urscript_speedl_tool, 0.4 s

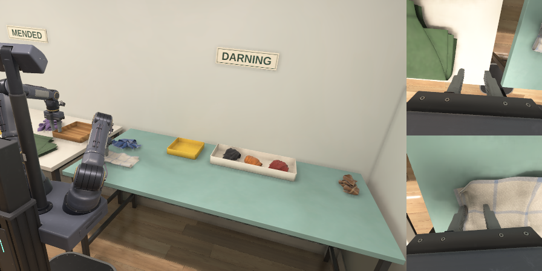R -608 847 1540, 1 100 0, 96 0 -28, 37. L -883 679 1510, 0 100 0, 96 0 -27, 40. Base. Camera 861, 3 40 92, 100 -8 0

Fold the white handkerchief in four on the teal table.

speedl(in_tool([-0.001, 0.008, -0.001, 0.00, 0.00, 0.00]), a=5) # right
rq_move(181) # right
speedl(in_tool([0.000, 0.000, 0.000, 0.00, 0.00, 0.00]), a=5) # left
rq_move(163) # left
set_base([0.000, 0.000, 0.000])
